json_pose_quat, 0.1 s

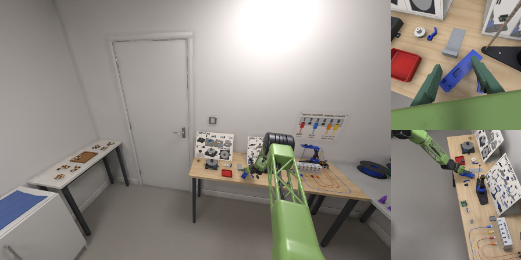R 1161 -70 66, 69 24 -68, 45 -88 14, 65. Base. Camera 31 211 970, 89 16 -42, 18 -98 0
{"arm": {"position": [1.161, -0.070, 0.066], "rotation": [0.029, -0.884, -0.242, -0.398], "gripper": 0.065}, "base": [0.000, 0.000, 0.000]}

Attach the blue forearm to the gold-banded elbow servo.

{"arm": {"position": [1.161, -0.070, 0.063], "gripper": 0.044}}
